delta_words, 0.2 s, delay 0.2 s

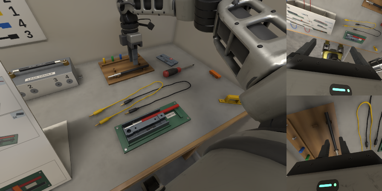R -45 301 498, 5 99 -11, 46 -12 -88, 31. L -209 -21 140, 0 100 0, 86 0 51, 110. Base. Head -30 47. Camera 374, 0 73 68, 100 0 0

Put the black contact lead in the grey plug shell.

R down 6 away 1 tipaway 0 L right 0 E500500
